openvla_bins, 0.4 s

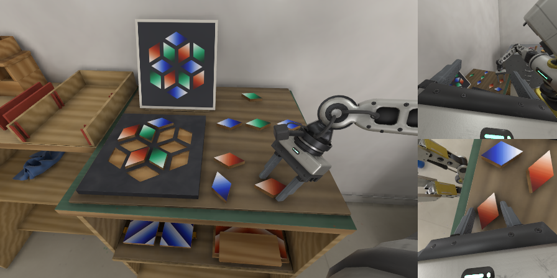R 153 109 468, -43 77 47, -39 -63 67, 57. L -319 -169 73, 92 -22 34, 34 86 -38, 110. Base. Head -25 43. Camera 430, 0 -73 -68

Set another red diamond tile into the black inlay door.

128 128 128 128 128 128 74 128 128 128 128 128 128 255 128 128 128 128 128
